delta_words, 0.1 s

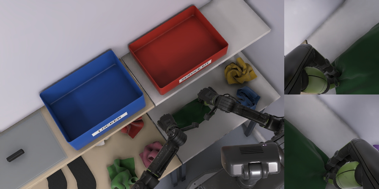R 123 1913 714, -8 99 8, -65 -11 75, 2, tips 15 37 126, 21 55 126, 4 53 127, -13 50 122, -28 51 110. L -49 1914 599, -5 99 9, 43 10 -90, 0, tips 15 -37 126, 22 -51 126, 4 -49 126, -12 -49 122, -28 -53 109. Base. Camera 1932, -9 92 37, 100 10 0

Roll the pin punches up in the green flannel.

R left 1 down 3 away 2 tipaway 0 close 2t500502498i500493499m500494499r500498500l500498500 L left 1 down 3 away 1 tipaway 0t503472488i497515493m501506496r500502499l501503500 B500500500
